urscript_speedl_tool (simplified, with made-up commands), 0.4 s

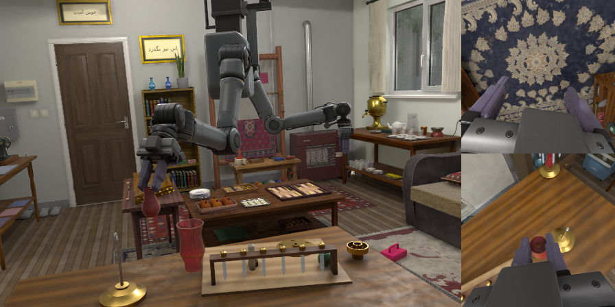R -210 215 869, -19 74 -65, -96 0 28, 26. L 561 345 1880, 0 100 0, -13 0 -99, 94. Base. Camera 1340, -1 17 99, 100 6 0

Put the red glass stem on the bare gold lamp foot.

right: speedl(in_tool([0.052, 0.157, 0.095, 0.00, 0.00, 0.00]), a=5)
right: rq_move(206)
left: speedl(in_tool([0.000, 0.000, 0.000, 0.00, 0.00, 0.00]), a=5)
left: rq_move(0)
set_base([0.000, 0.000, 0.000])
